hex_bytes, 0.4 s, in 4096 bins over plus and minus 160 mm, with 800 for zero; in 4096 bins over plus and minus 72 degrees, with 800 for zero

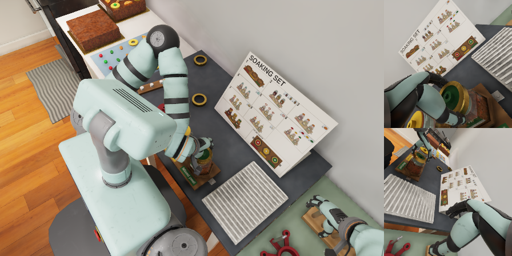R 361 693 146, 0 100 0, -9 0 100, 67, tips 13 0 104, 20 79 106, 6 79 106. L 53 777 383, 0 100 0, -69 0 -72, 63, tips 13 -4 105, 20 -80 105, 5 -80 105. Base. Camera 1745, 2 84 54, 100 -2 0

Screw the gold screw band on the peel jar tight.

8018087FF8008008002C18008008008008008008008008007E67F78077F5807CA168C8067C67FA7FE8218038008207FF800800800
